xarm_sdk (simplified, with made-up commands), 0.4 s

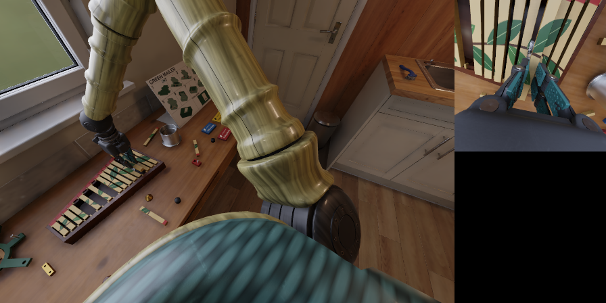R 718 -65 822, -1 -1 -100, 29 -96 0, 15. Base. Head -46 49. Camera 105 -56 1394, 46 -47 -76, -72 -70 0
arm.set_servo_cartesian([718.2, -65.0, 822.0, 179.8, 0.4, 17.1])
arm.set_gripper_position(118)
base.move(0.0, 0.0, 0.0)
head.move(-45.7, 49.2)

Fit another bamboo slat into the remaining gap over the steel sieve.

arm.set_servo_cartesian([718.1, -64.8, 810.9, 179.8, 0.4, 18.1])
arm.set_gripper_position(69)
